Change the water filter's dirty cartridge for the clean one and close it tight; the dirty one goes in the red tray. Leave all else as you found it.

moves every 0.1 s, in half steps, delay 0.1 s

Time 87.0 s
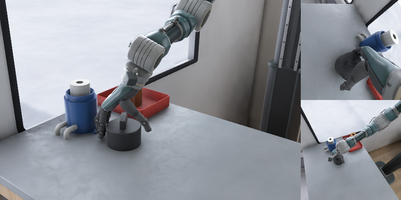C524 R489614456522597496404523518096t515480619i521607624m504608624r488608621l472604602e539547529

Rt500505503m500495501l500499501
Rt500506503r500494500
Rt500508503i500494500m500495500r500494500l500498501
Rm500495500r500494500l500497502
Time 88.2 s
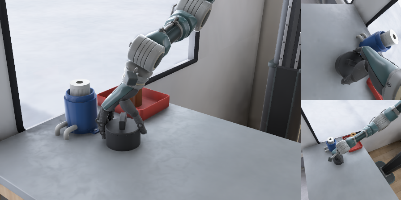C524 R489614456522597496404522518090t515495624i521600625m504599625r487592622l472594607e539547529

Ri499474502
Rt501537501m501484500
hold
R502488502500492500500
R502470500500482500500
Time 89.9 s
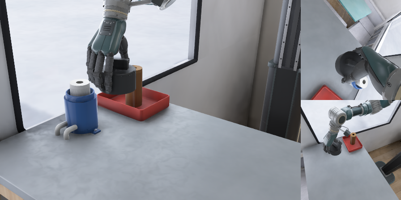C524 R484574460506597522475523406090t515495625i521600625m504599625r487593621l472594607e514531548

R459476531498424500500
R455490534498424500500
R451500537500424500500
R447502537500426502500
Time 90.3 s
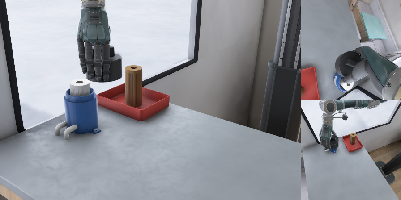C524 R473571467494597522529523407090t516495625i521600625m504599625r487593621l472594607e509524547

R446504539498430502500
R444508542498434500500
R455516536500446500500
R470520525500460502500
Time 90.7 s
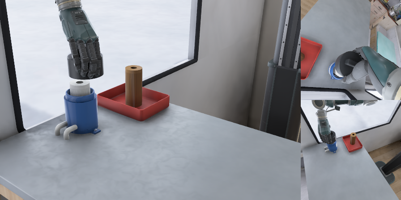C524 R461573475485598516568522430090t516495625i521600625m504599625r487593621l472594607e505517540

R486516514500478502500
R497504507500492502500
hold
hold
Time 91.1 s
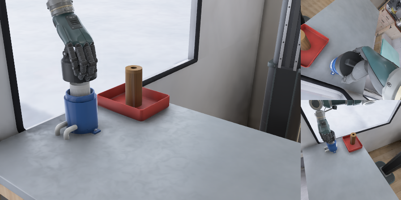C524 R458576476483597514575522438090t516495625i521600625m504599625r487593621l472594607e505515537

hold
hold
R502518502
R499538504
R500542502t501535501m501484500
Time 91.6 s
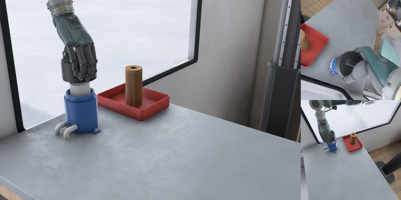C524 R458579477483597514575523437090t516495625i521600625m504599625r487593621l472594607e506516535

R502532502
R506524501
R507518503
R505514503
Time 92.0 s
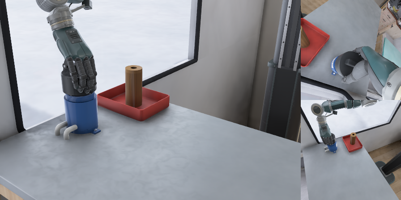C524 R457586477483597514575522437090t516495625i521600625m504599626r487593621l472594607e507516532

R504512501500506500500
R504506499500530500500
R502500502500560502500
R501498504500588502500
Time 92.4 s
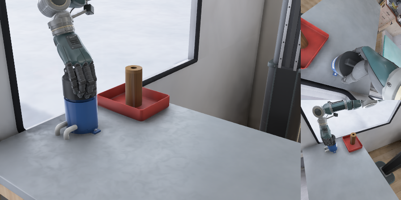C524 R457588477485597517564523427090t516495624i522600625m505599626r487593621l472594607e508520537

R499498504500604500500
R499498504498608498500
R501498506498608500500t500535501i498472502
R501498506500608500500e524532536
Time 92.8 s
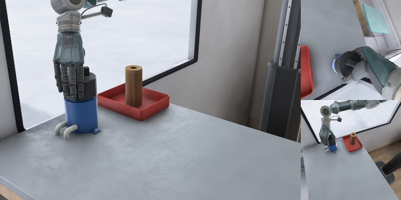C524 R458588477500597523497523403090t516495625i522600625m504599626r487593621l472594607e511527552

R501498506500608498500
R503498506500610498500
R505498505500612500500
R505500505502612500500
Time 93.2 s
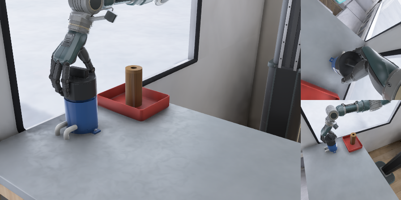C524 R458588478517597515428523435090t516495625i521600625m504599626r487593621l472594607e516533554

R507500505502612500500
R507500505500612500500
R509500505500612498500t500534501i498471501
R509500503502612498500
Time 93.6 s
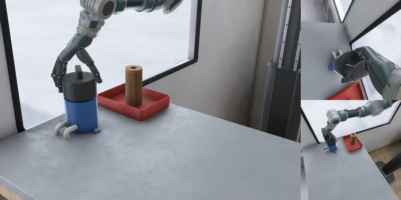C524 R459588478522598497403522510090t516495625i521600625m504599626r487593621l472594607e522538544

R511500502502612498500
R510500500502612498500
R510500498502612498500
R512500498500612498500
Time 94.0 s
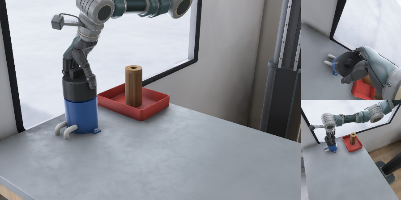C524 R459588477513598482443522579090t516494624i521600625m504599626r487593621l472594607e525536526

R512500496500610498500
R510500496500598498500
R510500496500582500500
R510500496500550500500
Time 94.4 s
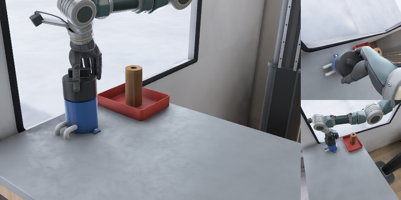C524 R459588477497598478513522597090t517494624i521600625m504598626r487593621l472594607e522525513

R510500498498520500500
R508500499
hold
Rt497534501
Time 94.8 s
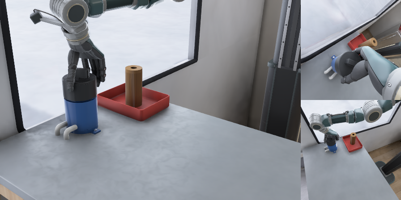C524 R459588477493597479529522593090t517494624i521600625m504598626r487593621l472594607e522523511

R506496501500500500500
hold
hold
hold
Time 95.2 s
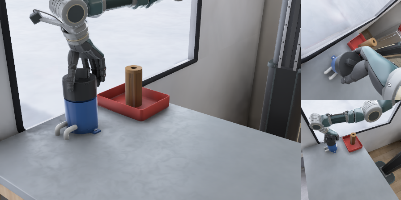C524 R459588477493598480529522593090t517494624i521599625m504598626r487593621l472594607e522523511

Rt497533501i499473501m501486499l500499501
R508498499498502500500t498515502i499487502m500493500l500500501
R508498497498506498500t500499500i499500500m499500500
R507496495498508498500i499501500m500501500r500501500l500501499
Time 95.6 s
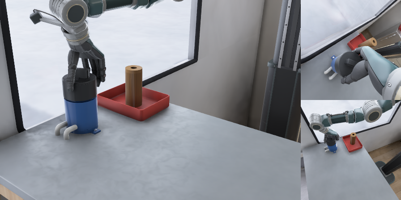C524 R459588477493598479531522592091t517493624i522599625m505598626r487593621l472593608e521523511

R506492497498508500500t499499500i499502500m500502500r500502500l500503499
R504492499498506502500t499499500i500501500m500502500r500503500l500505498
R502492502498500500500t499498499i500502500m500503500r500504500l500506498
R501492504498472500500t499493497i500507497m500509498r500514500l500508496
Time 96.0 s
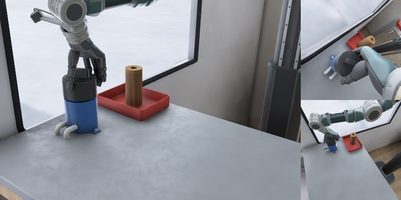C524 R459587476492597479536522591096t517491624i522603625m505601626r487595621l472596607e521522510

R499492506500440502500t499492496i499509496m500510497r500517497l500509495
R497492507500414502500t499493497i500509495l499512492
R495494505498396500500i500509494m499504498
R494498503498390500500i500507495l499507495
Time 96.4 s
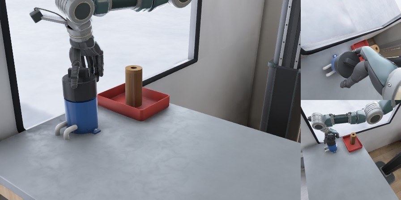C524 R459586477503597478489523597096t516483620i521611622m505611623r487612619l473605602e524532519

R496500501500388502500i500502499l499504497
R498498498500388502500i500500499l499504497e491522579
R498498498498388500500i501500500
R498498498498388500500
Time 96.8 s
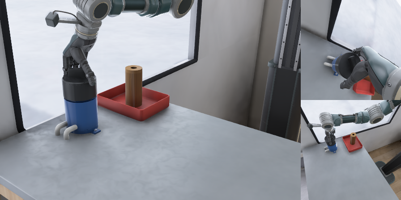C524 R458586477518598487421522557096t516482620i521611622m504612622r487613618l472607600e523538536

R499498496498388500500
R501498496498388500500i500502498
R503496495498388500500
R503496495498388500500
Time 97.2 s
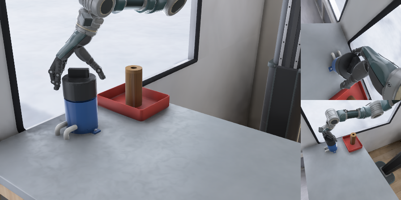C524 R458587477522597506405523479096t516482620i521610622m504612622r487613618l472608600e520536549

R503496495498390500500
R503496495498390500500
R504496497496388501500
R506496499496388501500
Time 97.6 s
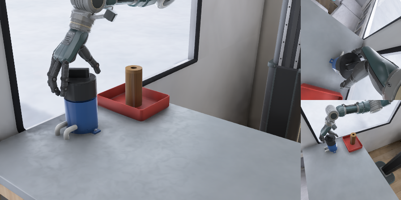C524 R459587477511597521452523415096t516482620i521609623m504612622r487613618l472608600e514531552

R508498499498388500500
R508500499498388500500
R508502501498392500500
R509502503500404500500
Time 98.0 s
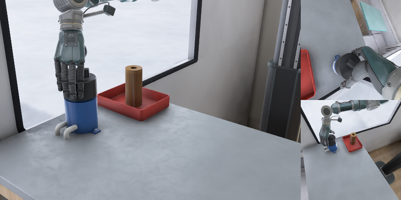C524 R459587477492597521531523408096t516482620i521609623m504612622r487613618l472608600e510524542

R508500501500422500500
R506498501500456500500
hold
R503498504500498500500
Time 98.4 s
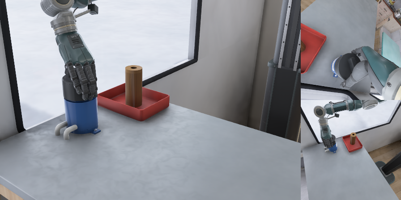C524 R459588476484597516569523431096t516482620i521609623m504612622r487613618l472608600e508520534

hold
hold
hold
hold
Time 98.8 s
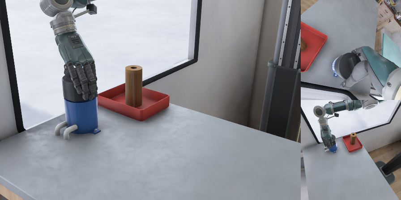C524 R458588477484597516569522431096t516482620i521609623m504612622r487613618l472608600e508519533

R507498503
hold
hold
hold
R504498501500496502500t500503502i500495502m500497502r500497502l500495503
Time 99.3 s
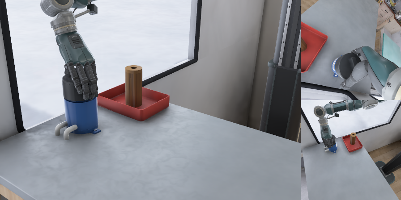C524 R459588477484597516569522431096t516482620i521609623m504612622r487613618l472608600e508520534

R504500501500492502500t500506503i500492503m500495503r500495503l500493504
R504500501500492500500m500495503r500494503
R504500501500492500500t500507502i500495500m500494501r500494501l499496502
R504500501500494500500t500501500i500501499m500494500r500494500l499494503
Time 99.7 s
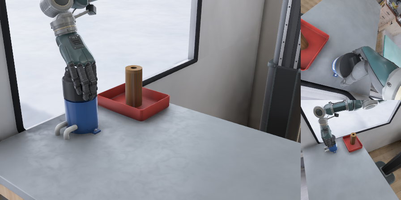C524 R459588477483597515573523435096t516487623i521600626m504606625r487606622l473597606e508519532

R504498501500496500500m500495500r500495500l500495502
R506498501498496500500t499499500i500504500m500494501r500494500l500495502
R504498501500502500500m500494500r500494500
R502498502500528500500m500495500r500494500l500493501
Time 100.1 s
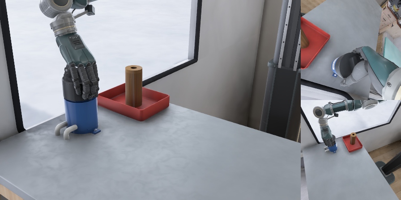C524 R459589477483597515574522436096t515485622i521604625m504599625r488598621l472590609e508519532

R502498500500560500500m500495500r500494500l500495500
R500498502500588500500t500516504i500491502m500498500r500498500l500508497
R498498502500604500500t501530505i500483503m500494500
R498498502500608500500t501541504i499478503m500489500
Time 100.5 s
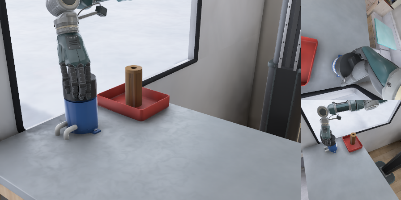C524 R458588477494597522526523406092t514491624i521599626m504598625r488594621l472594607e511526544

R498500500500608500500t501536503m500486500
R498500500500608500500t502537502i499476501m500481499r500497500l500497501
R498500500500608500500t501537502
R498500502500610500500
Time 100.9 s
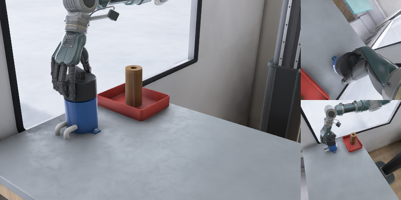C524 R458588477511597519451522416090t515493624i521598626m504598625r488592621l472593607e515532553

R499502504500612498500
R499502506502612498500
R501502506502612498500
R503502506502612500500
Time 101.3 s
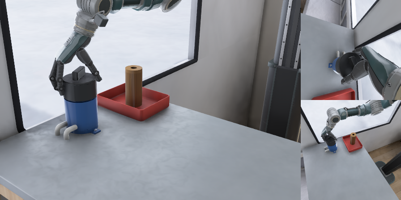C524 R458588477522598504405522479090t515492624i521598626m504598625r487592621l472593608e520537548

R503502508502612498500e516506437
R505502507502614498500e510498427
R507504507502614498500
R507504507501612496500
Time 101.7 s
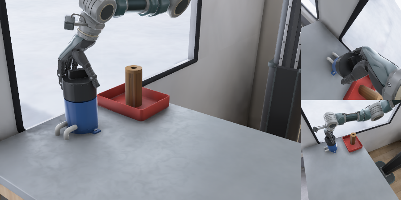C524 R458588477517598486421522557090t515492624i521598626m504597625r487592621l472593608e524538535

R509504505501612496500t499538502m501483499
R511504504501612496500
R513504504499612496500
R512504502499600496500
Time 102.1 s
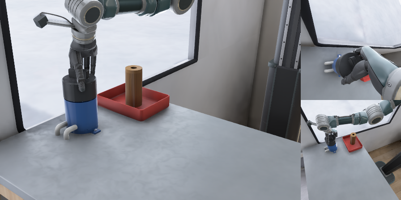C524 R458588477501597478489522597091t515492624i521598626m504597625r487592621l472593608e524531518

R514504502499582496500
R512504500500550498500
Rt499537502
R511504502498504498500
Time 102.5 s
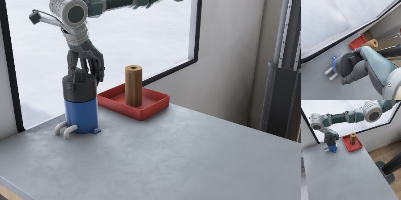C524 R458588478492598480528522594090t515492624i521598626m504597625r487592621l472593608e521523511

hold
R504498501500500500500
hold
hold
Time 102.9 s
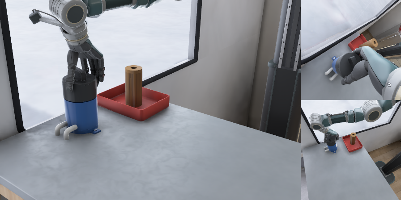C524 R458588478492598480528521593090t514492624i521597626m504597625r487592621l472593608e521523511

hold
R504498501500500500500
hold
hold
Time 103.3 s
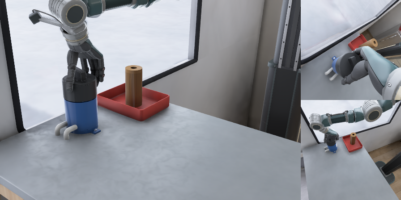C524 R458588478492598480529521593090t514492624i521598626m504597625r487592621l472593608e521522511

hold
Rt501536503
R507498503t500520503i499488501m500491500
R509502503498504498500t500502500i500499500m500499500
R511502502498508498500t500500499i500501500m500501500r500501500l500501500
R510500500498508498500t499499499i500502500m500502500r500502500
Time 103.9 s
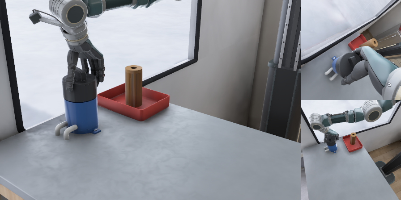C524 R458589478493598479530522593093t515490623i522598625m504598625r487591621l472593608e521523511

R508496501498506500500t499499499i500502500m500502500r500503500l500502499
R506492501500506500500t499499499i500502500m500503500r500504500l500503499
R505490503500492500500t500492496i500510496m500511498r500511500l500508496
R500490502498462500500t500491496m500512497r500513499l500510495
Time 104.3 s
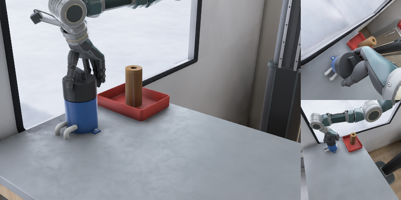C524 R459588477492597479534522591096t514488622i522602625m504601625r487596621l473594607e521523511

R499492504498430502500i500508497r500514497l500510495
R497494505500406502500t500499500r500509497l499512493
R496496503500394502500t501502501m500501500l499508495
R498498500498388500500t501503502
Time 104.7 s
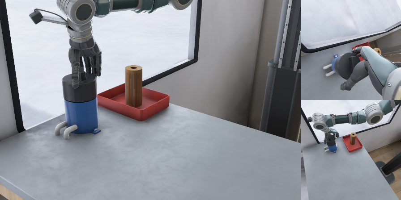C524 R458587478504597478480522595096t514480619i522612621m504612622r487612619l472608600e525533521

R498498498498388500500e496530576
R499496496500388500500
R499496496500388502500
R499498496498388500500t500499500
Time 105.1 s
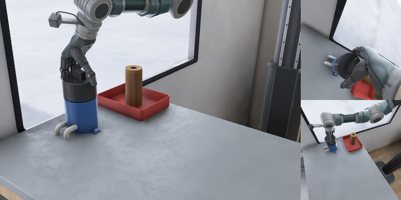C524 R458587477520597489416522549096t515483620i522611621m504612622r487612618l472610599e524539537

R501498496498388500500e477490569
R501496496498388500500
R503496495498390500500
R503496495498390500500
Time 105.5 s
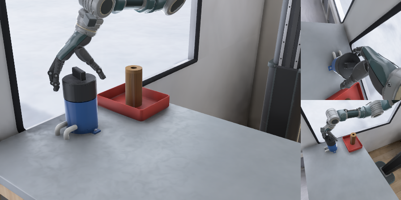C524 R458587477522597508407523470096t515482620i522611621m504612622r487612618l472610599e519536550

R503496495498390500500
R504496497496390501500
R506496499498388500500
R506498499498388500500
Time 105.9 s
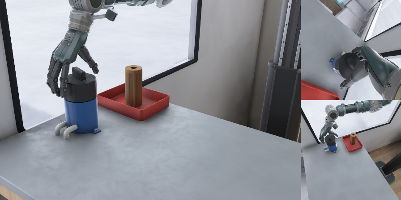C524 R458587477509597521460523411096t515482620i522611621m504612622r487612618l472610599e513530552

R508498499498388498500
R510502498498388500500
R508502501498396500500
R509502503498410500500
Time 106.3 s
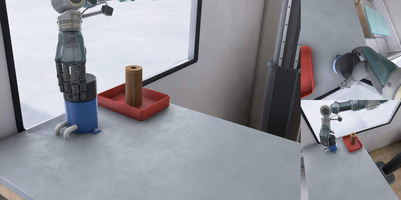C524 R459588477491597521538523410096t515482620i522611621m504612622r487612618l472610599e509523540

R507500503500436500500
R506498501500468500500
hold
R505498503
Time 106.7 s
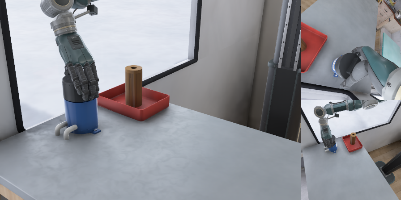C524 R459588477484598516569522431096t515482620i522611621m504612622r487612618l472610599e508519534

hold
hold
R504500501500496502500t500504501i499495502m500498501r500498501l500494504
R504500501500494502500t500507503i499493503m500495503r500496503l500492505
